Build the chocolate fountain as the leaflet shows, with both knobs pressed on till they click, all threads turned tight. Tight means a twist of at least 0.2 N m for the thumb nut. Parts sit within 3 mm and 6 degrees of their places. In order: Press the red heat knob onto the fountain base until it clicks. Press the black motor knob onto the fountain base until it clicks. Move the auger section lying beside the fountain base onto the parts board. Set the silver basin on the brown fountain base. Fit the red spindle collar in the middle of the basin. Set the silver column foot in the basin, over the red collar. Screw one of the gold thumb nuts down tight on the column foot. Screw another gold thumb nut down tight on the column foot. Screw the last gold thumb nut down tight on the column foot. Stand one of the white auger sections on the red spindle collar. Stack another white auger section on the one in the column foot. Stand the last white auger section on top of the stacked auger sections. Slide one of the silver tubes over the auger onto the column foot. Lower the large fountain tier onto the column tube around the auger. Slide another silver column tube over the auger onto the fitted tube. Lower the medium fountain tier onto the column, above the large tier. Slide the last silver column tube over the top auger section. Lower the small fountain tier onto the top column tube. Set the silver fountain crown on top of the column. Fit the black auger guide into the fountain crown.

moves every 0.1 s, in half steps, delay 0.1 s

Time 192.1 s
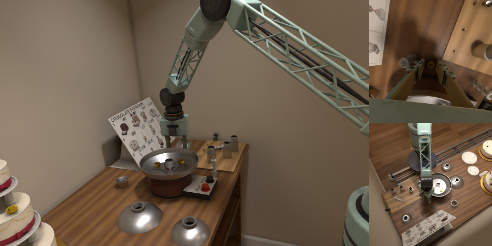C519 R480657555500600500598500481042e532484497

hold
hold
hold
hold
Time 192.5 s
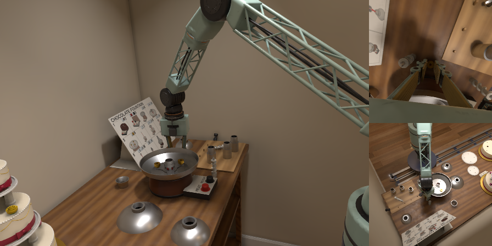C519 R480657555500600500598500481025e532484497

hold
R500482500
R500460500
R500430500
R498412500
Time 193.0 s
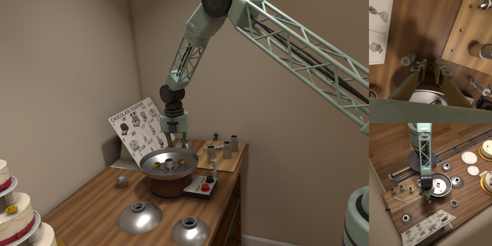C519 R480649555499600501598501481025e534479494

R500396500
R500388500
R500386500
R500386500
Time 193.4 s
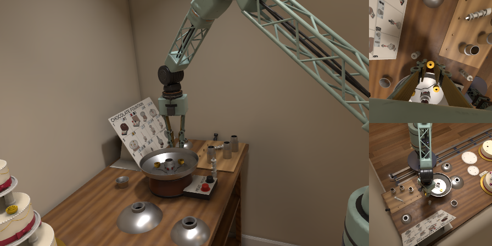C519 R480630555499600501598501481025e539469489

R499386496498492498500
R498386492498484498500
R496388480500478498500
R497394468500474498500
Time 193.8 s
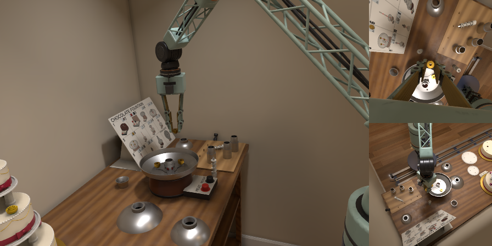C519 R479603553499600501600501491025e547455478

R495404448500472498500
R494420430498472498500
R490450410498474498500
R488478400498474498500
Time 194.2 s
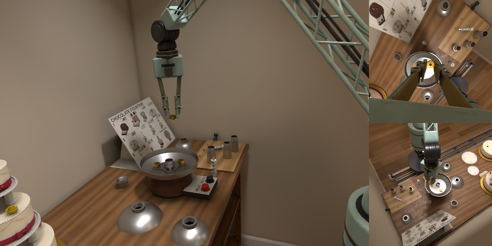C519 R478587542499600502600500508025e551446469

R489512396498472498500
R491538398496472499500
R491562406496472499500
R491576416496472499500
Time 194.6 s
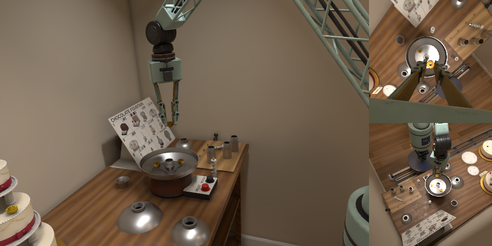C519 R476592518500600502595499530025e550440455

R492590430498472500500
R493596444498472500500
R496594460498474502500
R499588474498478502500
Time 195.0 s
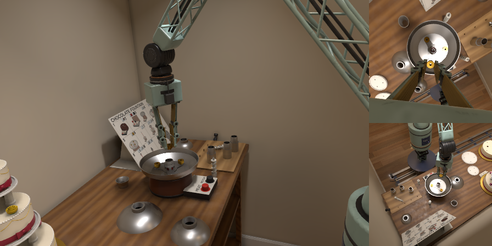C519 R475609507501600501588499547025e544443454

R500574488498486502500
R499562494498492500500
R500548498
R500538498
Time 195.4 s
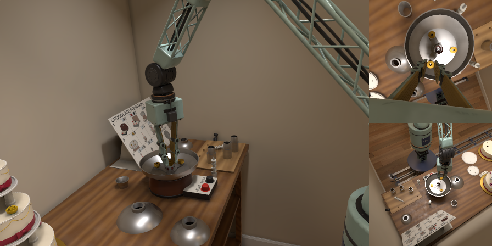C519 R474624504500600500583500555025e536449458

R500526500
R500516500
R502510500
R500506500
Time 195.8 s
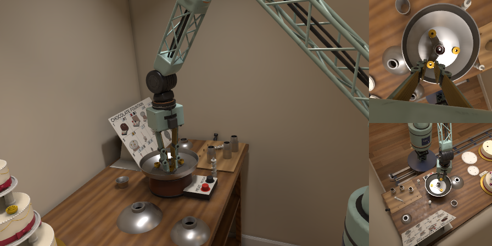C519 R474630504500600500583500555025e533453460

R500504500
hold
hold
hold
R500504500
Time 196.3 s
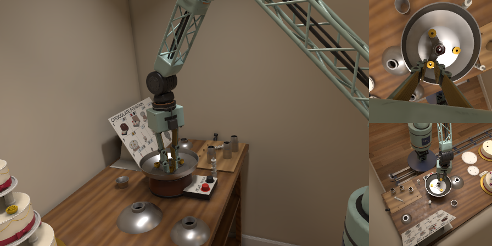C519 R474630504500600500583500555025e533453460

R502510500
R500512500
R500508500
R500506500
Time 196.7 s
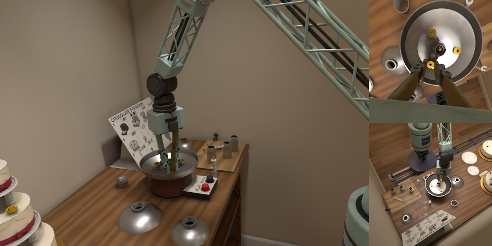C519 R475633504500600500583500555025e532454461

R500506500500504500500
R500506500500534500500
R500502500500566500500
R500500500500582500500
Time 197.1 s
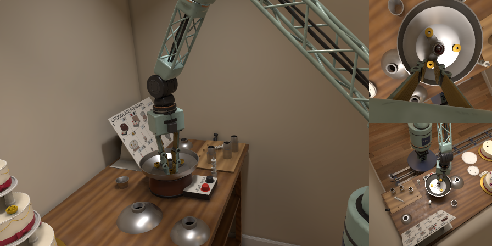C519 R475633504500600500591500541025e532455461

R500500500500584500500
R500500500500584500500
R500500500500584500500
R500500500500584500500
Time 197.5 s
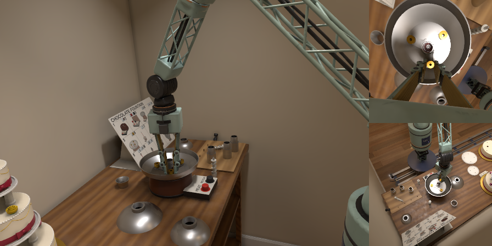C519 R475633504500600500598500481025e532455461

R500500500500584500500
R500500502500584500500
R500500502500584500500
R500500502500584500500
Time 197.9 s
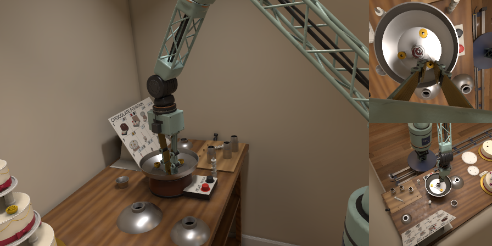C519 R474634504500600500569500427025e532455461

R500500500500584500500
R500500500500584500500
R500500500500584500500
R502500502500584500500
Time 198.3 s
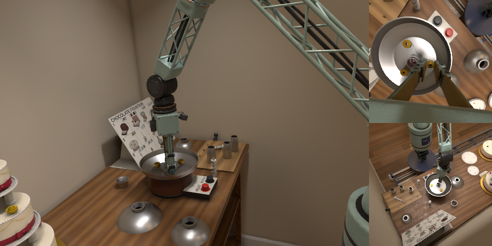C519 R474634504500600500514500401025e532455462

R502500502500586500500
R502500500500586500500
R502500500500584500500
R502500500500584498500
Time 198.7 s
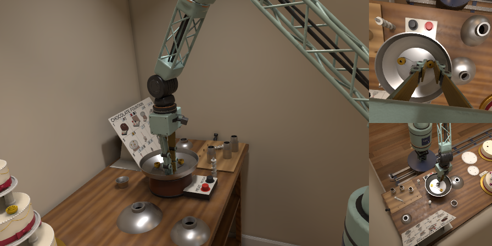C519 R474634504500600500447500415025e532455461

R502500500500584500500
R502500500500584500500
R502500500500584500500
R502500500498584498500
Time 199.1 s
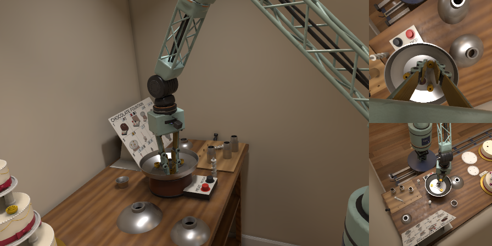C519 R475634504500600501407500462025e532455461

R502500500498584500500
R502500500500586500500
R502500500500586500500
R502500500500584500500
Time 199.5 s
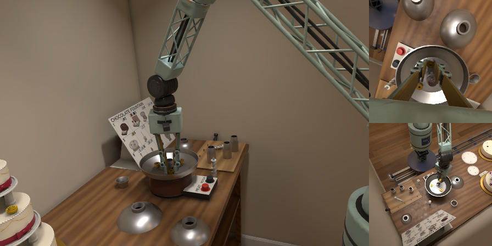C519 R475634504500600500403500524025e532455462

R502500500500584500500
R502500498500584500500
R500500498498584500500
R500500500498584500500
